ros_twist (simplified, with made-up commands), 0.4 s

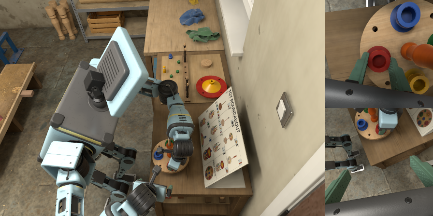R 412 -280 256, 4 54 -84, 100 -9 -1, 110. L 448 -99 70, -27 8 -96, 25 97 1, 37. Base. Camera 550 -625 1190, -14 61 -78, 99 14 -6

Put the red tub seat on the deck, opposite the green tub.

right_twist: {linear: {x: 0.000, y: 0.000, z: 0.000}, angular: {x: 0.00, y: 0.00, z: 0.00}}
right_gripper: {position: 0.110}
left_twist: {linear: {x: 0.000, y: 0.001, z: -0.001}, angular: {x: 0.00, y: 0.00, z: 0.00}}
left_gripper: {position: 0.054}
cmd_vel: {linear: {x: 0.000, y: 0.000}, angular: {z: 0.000}}
